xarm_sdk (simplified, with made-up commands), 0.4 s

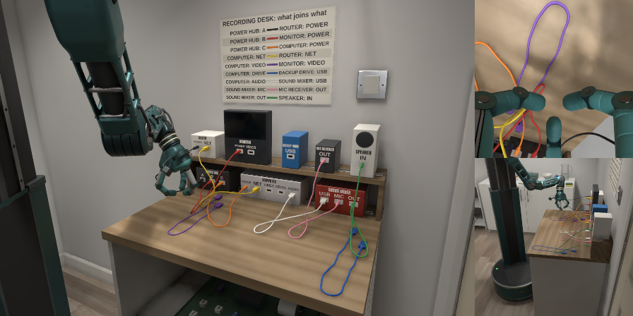R 154 423 82, 5 13 -99, -78 63 5, 24, tips 0 -20 137, 18 10 137, -18 10 136. Base. Camera 261 -478 430, 8 96 -26, 100 -8 -2
arm.set_servo_cartesian([153.7, 423.0, 82.1, 177.4, 7.8, -129.3])
arm.set_gripper_position(139)
arm.move_thumb(0.0, -20.0, 136.7)
arm.move_index(18.0, 10.4, 136.8)
arm.move_middle(-17.6, 10.1, 136.1)
base.move(0.0, 0.0, 0.0)

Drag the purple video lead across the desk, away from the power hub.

arm.set_servo_cartesian([153.7, 412.0, 52.9, 179.9, 0.1, -133.4])
arm.set_gripper_position(138)
arm.move_thumb(0.0, -20.5, 136.0)
arm.move_index(18.5, 10.0, 136.6)
arm.move_middle(-18.3, 10.6, 136.4)
